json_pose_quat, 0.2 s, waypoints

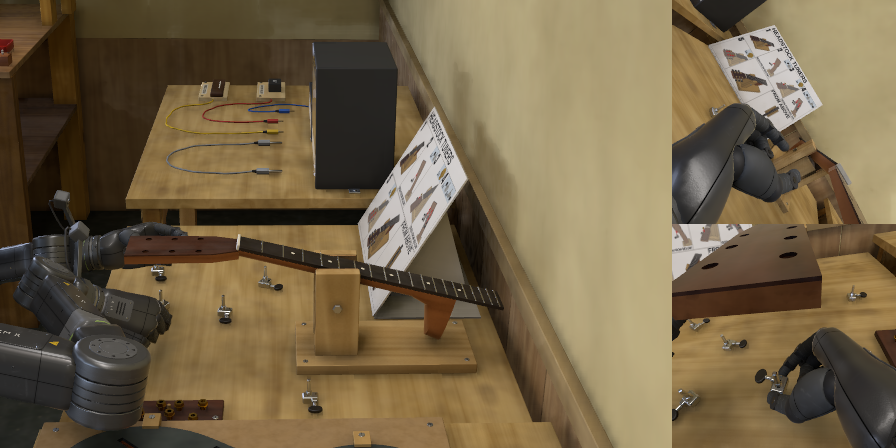R 461 38 52, 33 62 -72, 88 -47 0, 11, tips 16 29 125, 15 65 125, 7 44 65, -10 42 58, -22 41 53. L 518 131 151, 58 -80 14, -81 -59 0, 14, tips 15 -26 124, 15 -67 125, 6 -43 74, -10 -40 66, -21 -39 60. Base. Camera 295 -1468 865, 28 88 -39, 96 -30 2
{"right": {"position": [0.461, 0.038, 0.052], "rotation": [0.194, -0.795, -0.476, -0.323], "gripper": 0.011, "thumb": [0.016, 0.029, 0.125], "index": [0.015, 0.065, 0.125], "middle": [0.007, 0.044, 0.065], "ring": [-0.010, 0.042, 0.058], "little": [-0.022, 0.041, 0.053]}, "left": {"position": [0.518, 0.131, 0.151], "rotation": [0.343, 0.584, -0.297, 0.674], "gripper": 0.014, "thumb": [0.015, -0.026, 0.124], "index": [0.015, -0.067, 0.125], "middle": [0.006, -0.043, 0.074], "ring": [-0.010, -0.040, 0.066], "little": [-0.021, -0.039, 0.060]}, "base": [0.000, 0.000, 0.000]}

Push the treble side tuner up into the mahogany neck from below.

{"right": {"position": [0.476, -0.004, 0.091], "rotation": [0.181, -0.813, -0.444, -0.330], "gripper": 0.000, "thumb": [0.017, 0.036, 0.123], "index": [0.016, 0.058, 0.123], "middle": [0.007, 0.044, 0.066], "ring": [-0.011, 0.043, 0.057], "little": [-0.021, 0.041, 0.053]}, "left": {"position": [0.501, 0.099, 0.146], "rotation": [0.332, 0.579, -0.278, 0.690], "thumb": [0.015, -0.027, 0.124], "index": [0.014, -0.067, 0.125], "middle": [0.006, -0.043, 0.075], "ring": [-0.010, -0.040, 0.067], "little": [-0.021, -0.039, 0.059]}}
